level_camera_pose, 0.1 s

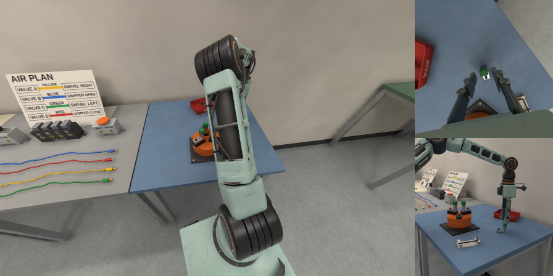R 161 485 649, 0 100 1, 94 0 -35, 44. Base. Camera 1390, 0 74 68, 100 0 0
R540621412500600501594500465044 B500500500

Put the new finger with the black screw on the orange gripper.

R540625412
